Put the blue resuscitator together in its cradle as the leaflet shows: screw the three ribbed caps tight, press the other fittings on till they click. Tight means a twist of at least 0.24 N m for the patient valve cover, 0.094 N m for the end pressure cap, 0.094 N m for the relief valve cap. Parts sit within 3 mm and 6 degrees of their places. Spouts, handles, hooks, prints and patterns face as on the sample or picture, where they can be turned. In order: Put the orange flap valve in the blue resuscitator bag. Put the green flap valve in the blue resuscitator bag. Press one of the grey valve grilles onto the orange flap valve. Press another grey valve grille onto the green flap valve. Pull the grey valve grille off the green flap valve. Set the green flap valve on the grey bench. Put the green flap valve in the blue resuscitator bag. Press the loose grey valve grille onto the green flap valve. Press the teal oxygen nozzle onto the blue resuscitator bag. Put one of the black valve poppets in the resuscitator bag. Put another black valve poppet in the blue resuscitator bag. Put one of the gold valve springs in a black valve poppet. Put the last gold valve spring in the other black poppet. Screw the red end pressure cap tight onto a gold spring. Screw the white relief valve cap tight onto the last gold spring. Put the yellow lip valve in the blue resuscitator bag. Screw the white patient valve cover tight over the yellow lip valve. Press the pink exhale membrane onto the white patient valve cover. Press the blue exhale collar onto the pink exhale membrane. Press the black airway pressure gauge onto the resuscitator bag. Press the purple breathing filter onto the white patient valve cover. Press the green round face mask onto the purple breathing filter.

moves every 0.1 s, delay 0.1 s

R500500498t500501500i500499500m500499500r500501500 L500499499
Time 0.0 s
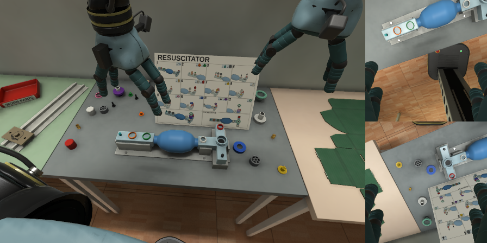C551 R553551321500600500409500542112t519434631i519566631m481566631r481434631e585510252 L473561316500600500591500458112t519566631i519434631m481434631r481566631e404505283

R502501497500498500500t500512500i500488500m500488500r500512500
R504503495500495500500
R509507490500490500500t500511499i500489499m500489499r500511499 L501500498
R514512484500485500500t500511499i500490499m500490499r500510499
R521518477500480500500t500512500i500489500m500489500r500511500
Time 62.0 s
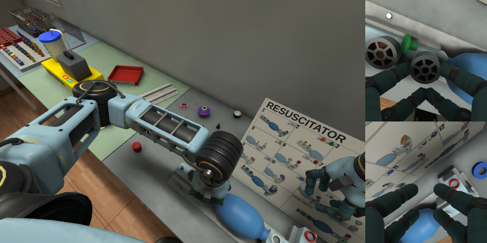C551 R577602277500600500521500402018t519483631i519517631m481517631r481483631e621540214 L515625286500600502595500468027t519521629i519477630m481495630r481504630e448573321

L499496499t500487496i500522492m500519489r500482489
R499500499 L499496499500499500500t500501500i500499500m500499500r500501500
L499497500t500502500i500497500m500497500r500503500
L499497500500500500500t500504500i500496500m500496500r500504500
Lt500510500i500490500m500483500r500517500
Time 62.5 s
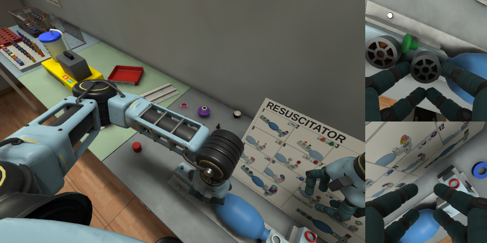C551 R577603277500600500521501402018t519483631i519517631m481517631r481483631e621540214 L515624286500600502595500469033t519524630i519474630m481492630r481507630e448572321

Lt500511501m500479501r500521501
Lt500504501i500495501
L499500499t500498501i500500501
hold
Li500501500m500498500r500502500
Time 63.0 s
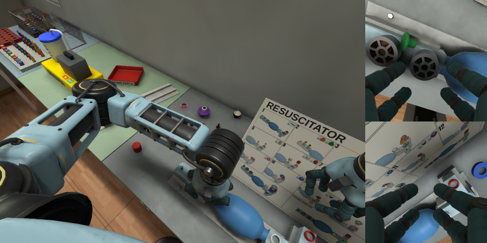C551 R577603277500600500521501402018t519483631i519517631m481517631r481483631e621540214 L515623286500600502595500469047t519531631i519468631m481472631r481528631e448572321

Li500503500
L499498499r500501500
L499493499i500502500
L499486500
L498478501500498499500
R497500500500499500500t500491500i500509500m500509500r500491500 L495474504499493499500
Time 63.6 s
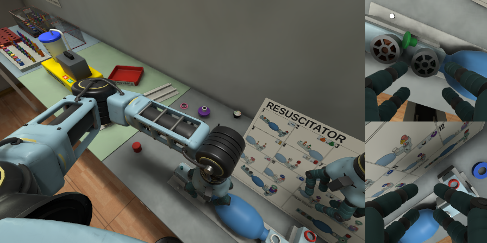C551 R577603277500600500521501402018t519483631i519517631m481517631r481483631e622540214 L515620286500600502595500469043t519529631i519470631m481471631r481529631e448571321

R492500500500495500500t500488500i500512500m500513500r500488500 L488477512498482498500
R483501502500490500500m500511500 L479483521497471498500t499492500i500509500m500509500r500492500
R469502504500482500500i500506500 L471491530495461497500t499488500i500512500m500512500r500488500
R455504506500476500500 L465497536494455497500t500488500i500512500m500513500r500488500
R445505507500472500500 L462504539494452497500t500495499i500508498m500508498r500492498
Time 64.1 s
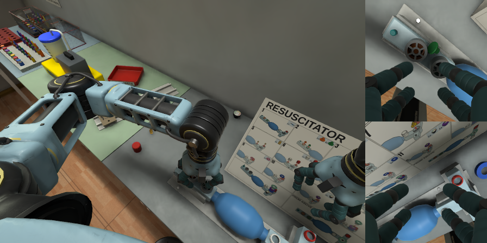C551 R571603278500600500534500406041t519471631i519528631m481529631r481472631e621540218 L508613293504600498600496504026t518521631i519479631m481479631r481521631e438568322

R441506508500470500500e480492554 L463509538493452498500t500499500i500502500m500502500r500499500
R439508508500470500500e475493556 L468514532493453499500t500493497i500511496m500511496r500489496
R439508508501469501500e470495555 L476516525493457500500t500500501i500500501m500500501r500501501
R439509508501469501500 L485515515495466500500t500495498i500509497m500509497r500491497
R440509508500469501500 L492512508496476500500t500502502i500497502m500497502r500503502
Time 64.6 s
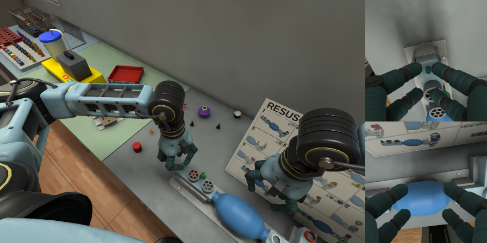C551 R546607281500600500571500430042t519471631i519529631m481529631r481471631e612537241 L495618307510599492575498567012t518515630i519487630m481488630r481513630e415567314

R440511508500470501500 L497507502t500495499i500507498m500508498r500493498
R442513508500470501500 Lt500502501i500496502m500495502r500503502
R447516507501470501500 Lt500501500
R456518505501473501500 Lt500502501
R471517503501479501500
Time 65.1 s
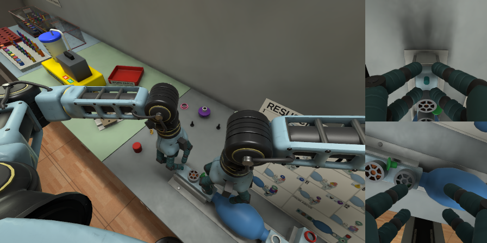C551 R522612285501600499595499467042t519471631i519529631m481529631r481471631e595539261 L494620308511599491563500577011t518514630i519487631m481487631r481513631e412568312

R484514502501486501500 Li500499500m500499500
R494508500501492501500 Lr500501500
hold
hold
L500500499
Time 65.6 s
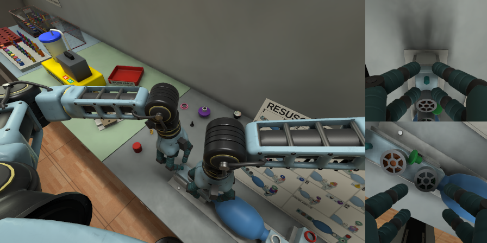C551 R516617285500600500599500484042t519471631i519529631m481529631r481471631e587543266 L494620308511599491564500577013t518515631i519485631m481486631r481514631e412568312

hold
hold
R501500499
L501499499
R501500499
hold
L501500498
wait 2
R501504499 L501504499
R501509499 L502510499
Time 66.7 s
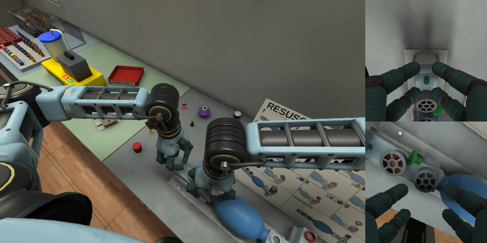C551 R516617286500600500599500484042t519471631i519529631m481529631r481471631e588543266 L494620308511599491564500577013t518514631i519485631m481486631r481514631e412568312

R501516499 L502514499
R500519499 L501514499
R500517499 L500511499
R500512499t500505500i500495500m500495500r500505500 L500507499
R500507499 L500504499
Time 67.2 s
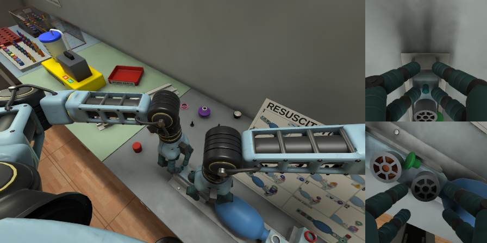C551 R516623286500600500599500484042t519471631i519529631m481529631r481471631e587546267 L495626308511599491564500577013t518514631i519485631m481486631r481514631e412570311

Rt500505500m500495500r500505500 L501503499
Rt500505500i500495500m500495500r500505500 L501503499
R501500499t500499500i500501500m500495500r500505500 L500504499
Rm500495500r500505500 L500505499
Rm500495500r500505500 L500506499
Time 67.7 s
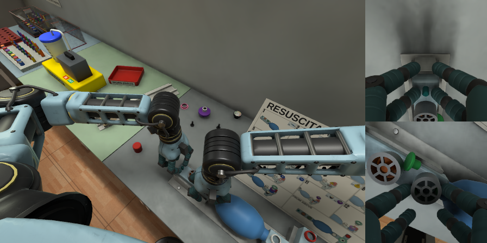C551 R516625286500600500599500484034t519475631i519525631m481521631r481479631e587547267 L495626309511599491564500577013t518514631i519485631m481486631r481514631e412570312

Rm500495500r500505500
Rm500495500r500505500 Lm500500501
Rm500495500r500505500 Lr500500501
Rm500495500r500505500
Rm500495500r500505500 Lm500500502
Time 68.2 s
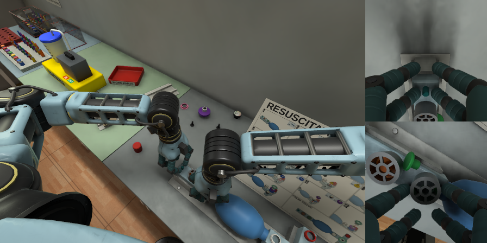C551 R516625286500600500599500484036t519474631i519526631m481514631r481486631e587547267 L495627309512599491564500577013t518514631i519485631m481485630r481514630e412570312

Rm500495500r500505500 Lr500501502
Rm500495500r500505500
Rm500495500r500505500
Rm500495500r500505500
Rt500507499i500490498m500491496r500509496
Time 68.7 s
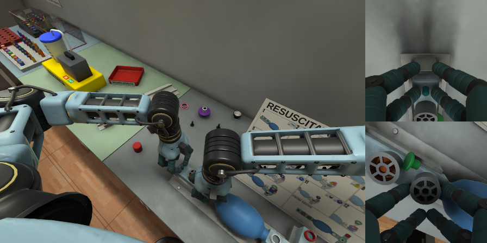C551 R516625286500600500599500484036t519474631i519526631m481507631r481493631e587547267 L495626309512599491564500577013t518514631i519485631m481486631r481514631e412570312

Rt500520493i500470488m500474483r500527482
Rt500531485i500456474m500461467r500539466
Rt500533483i500455470m500460463r500541462 L501507498
R501498500i500455470m500460463
R501496500
R501495500 Lm500499501
R501494500 L500508499r500502501
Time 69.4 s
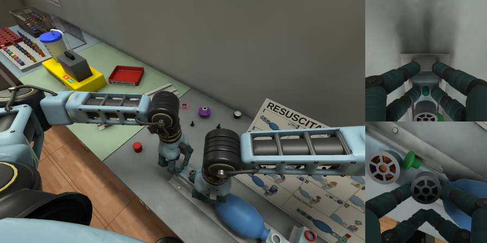C551 R517625286500600500599500484028t518478630i519522630m481505630r481496630e587547267 L495626309512599491564500577013t518514631i519485631m481486631r481514631e412570312

R501493500
R501492500
R501493500 Lr500502501
R501496500t500526488i500460477m500465471r500536470
R500496500t500520492i500467484m500471479r500530479 L501509498
